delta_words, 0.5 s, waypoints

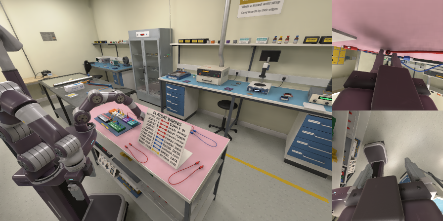R -363 557 375, 0 100 0, -1 0 -100, 94. L -66 755 1094, 81 58 9, -11 1 99, 24. Base. Camera 773, -2 47 88, 100 3 0

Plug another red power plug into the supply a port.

R left 1 tipaway 0 L left 2 up 1 tipaway 0 close 24 B500500500
